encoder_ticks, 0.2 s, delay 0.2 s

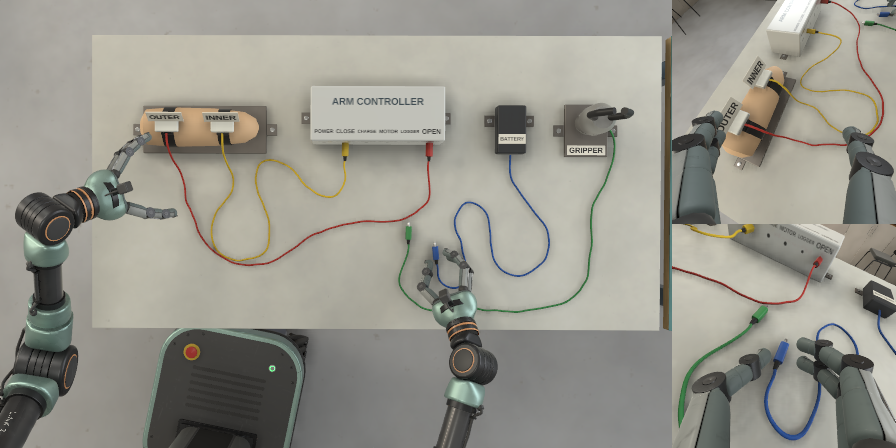R joints -3 45 80 89 -39 13, 563 -443 31, 73 35 -59, 58 -76 27, 27, tips 0 -23 145, 12 22 147, -12 21 146. L joints 24 3 99 34 -91 37, 617 133 168, 45 -52 -73, -85 -50 -17, 126, tips 0 75 145, 12 -74 147, -12 -74 147. Torso joints 725. Base. Camera 614 -224 1538, -1 0 -100, 20 -98 -1
2010,2561,2962,3062,1604,2202,27,0,-23,145,12,22,147,-12,21,146,2321,2086,3172,2440,1017,2469,126,0,75,145,12,-74,147,-12,-74,147,725,0,0,2048

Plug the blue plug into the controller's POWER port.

2040,2524,2919,3046,1592,2169,28,0,-23,145,12,22,147,-12,22,146,2322,2085,3170,2439,1018,2468,126,0,75,145,12,-74,147,-12,-74,147,725,0,0,2048
